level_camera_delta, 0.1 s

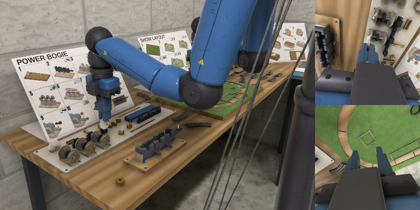R 181 343 1190, 0 100 0, 88 0 47, 40. L -159 339 755, 0 100 1, -80 -1 60, 5. Base. Camera 460, 0 37 93, 100 0 0

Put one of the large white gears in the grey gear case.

R500500500 L560500483499501499495 B500500500
